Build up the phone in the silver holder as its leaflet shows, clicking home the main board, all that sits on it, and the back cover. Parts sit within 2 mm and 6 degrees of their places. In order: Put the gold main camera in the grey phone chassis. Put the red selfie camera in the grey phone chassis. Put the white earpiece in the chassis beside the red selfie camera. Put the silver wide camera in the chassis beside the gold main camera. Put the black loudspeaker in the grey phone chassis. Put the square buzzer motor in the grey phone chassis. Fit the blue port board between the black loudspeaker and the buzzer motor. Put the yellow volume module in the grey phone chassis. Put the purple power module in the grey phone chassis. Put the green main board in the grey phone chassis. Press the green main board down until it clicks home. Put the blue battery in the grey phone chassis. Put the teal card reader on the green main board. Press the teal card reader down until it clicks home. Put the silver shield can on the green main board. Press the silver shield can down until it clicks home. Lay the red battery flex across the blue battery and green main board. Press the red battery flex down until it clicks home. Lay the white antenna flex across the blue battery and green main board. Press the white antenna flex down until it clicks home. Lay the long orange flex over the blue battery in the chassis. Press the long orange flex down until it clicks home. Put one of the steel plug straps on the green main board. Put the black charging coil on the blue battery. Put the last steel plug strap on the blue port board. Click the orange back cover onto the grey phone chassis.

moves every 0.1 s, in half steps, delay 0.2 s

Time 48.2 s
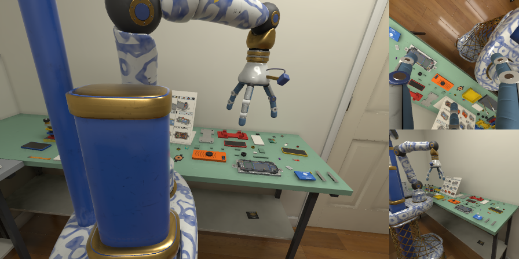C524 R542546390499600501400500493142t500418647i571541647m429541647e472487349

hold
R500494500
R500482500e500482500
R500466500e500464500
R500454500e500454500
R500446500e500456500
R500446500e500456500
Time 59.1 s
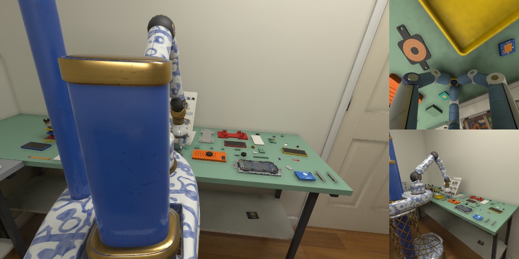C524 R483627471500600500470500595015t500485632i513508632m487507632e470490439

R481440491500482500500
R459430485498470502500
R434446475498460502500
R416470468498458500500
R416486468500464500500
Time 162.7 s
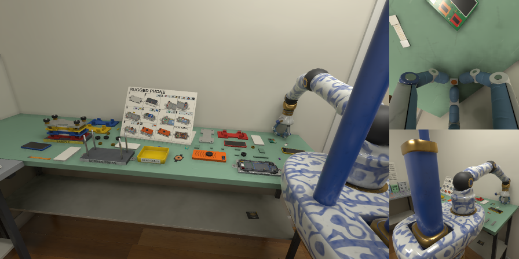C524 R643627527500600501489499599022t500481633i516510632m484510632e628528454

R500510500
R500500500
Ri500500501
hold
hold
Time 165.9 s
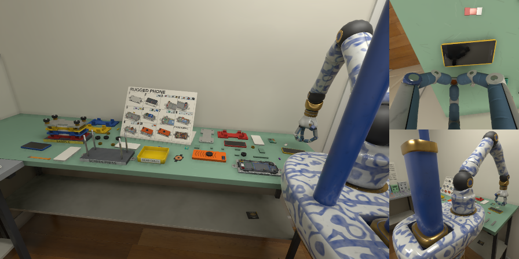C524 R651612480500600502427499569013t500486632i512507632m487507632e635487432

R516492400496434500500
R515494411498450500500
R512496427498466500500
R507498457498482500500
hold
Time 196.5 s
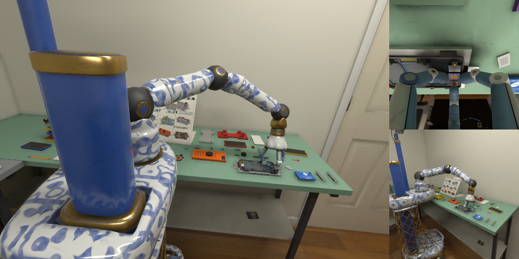C524 R594623433498597475583488446021t500481632i516510632m486508631e521530443

R500496500
R500492500
R500488500
R500486500
R500484500
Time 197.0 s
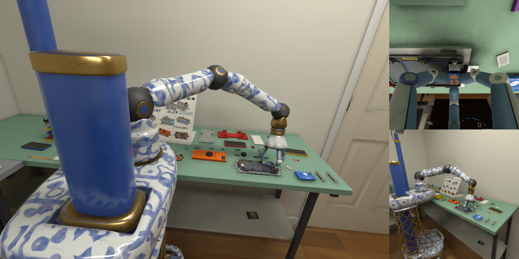C524 R594622433498597475583488446020t500481632i516510632m486508631e521529443

hold
R500496500
hold
hold
R500500502504472502500
R502500504508442503500
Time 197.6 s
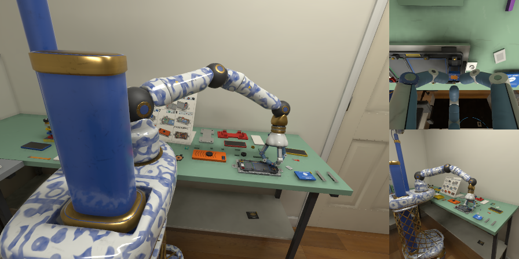C524 R594620433498597475583488446020t500481632i516510632m486508631e520527443

R502498502508428503500
R502500502506428503500
R502500502506428501500
R502500502504428500500
R500498502502428498500i497496498
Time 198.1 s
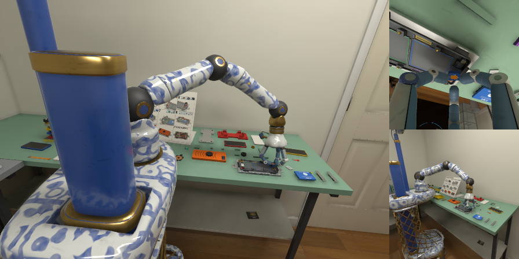C524 R595620434508598483600491495020t500481632i516510632m486508631e519520441

R500500504500428498500t500503499m501499500
R502500504500428496500
R502500502498428494500
R502498504495426492500e503472470
R502498504495434492500
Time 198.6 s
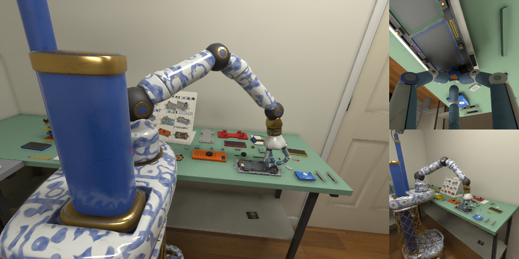C524 R596620435519598493581488558019t500481633i515510632m487507631e519510435

R502500504498458494500
hold
hold
hold
R502504496500500502500
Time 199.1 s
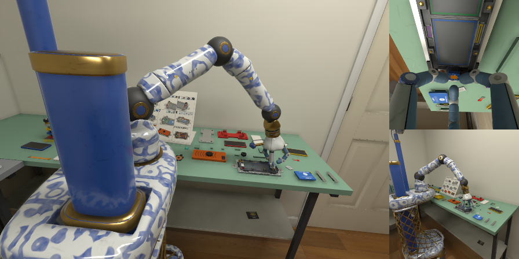C524 R597620436526597499552487584019t500481633i515510632m487507631e520505428

R501510494
R502508496500498502500
hold
hold
R500500500
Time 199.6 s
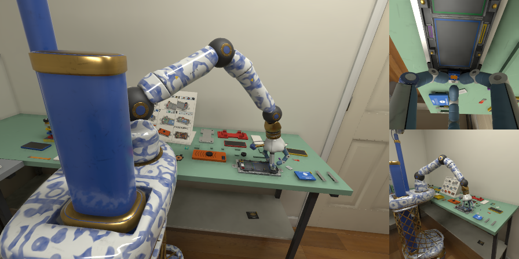C524 R597622435525597499552487585019t500481633i515510632m487507631e521506428

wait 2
R500502500
R500504500
hold
R500502500
R500504500
hold
R500500500
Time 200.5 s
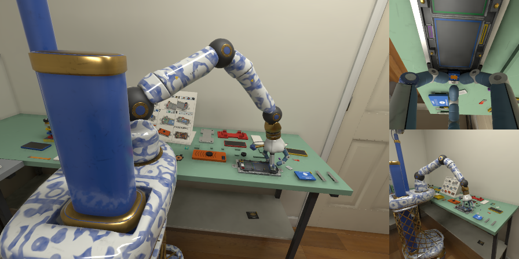C524 R597622435525597499552487585019t500481633i515510632m487507631e522507428

Rt500503498i498495498
hold
hold
hold
hold
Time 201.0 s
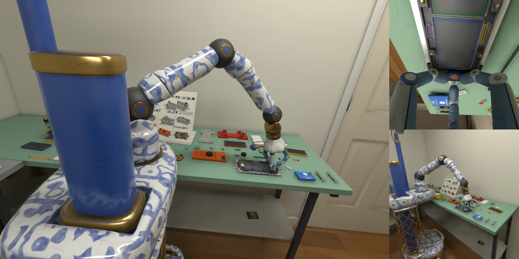C524 R597622435525597499552488585019t500481633i515510633m487507631e522507428

R500498500
Rt500502499i499496499
Rt500501500i499499500
Rt500499500i500501500
Rt500498500i501501500m499501500
Rt500497500i502501500m498501500
